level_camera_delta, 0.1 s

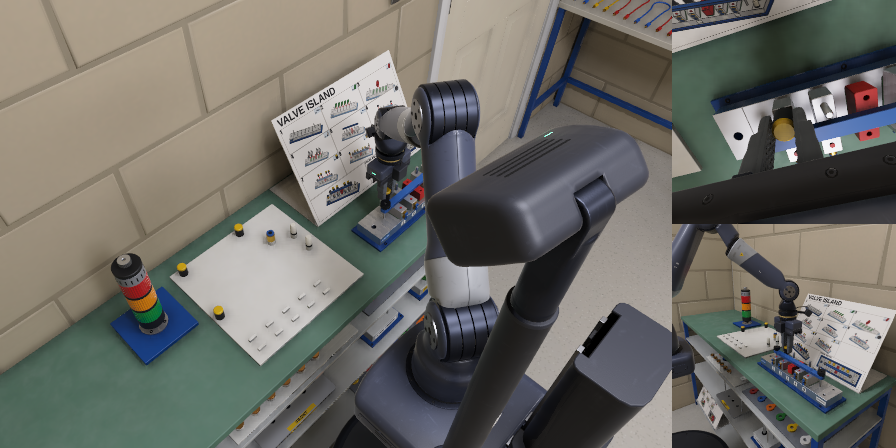R 127 1013 968, 0 100 1, 69 0 72, 20. Base. Camera 1904, 0 76 65, 100 0 0

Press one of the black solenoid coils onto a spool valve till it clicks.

R501508499500500500480 B500500500
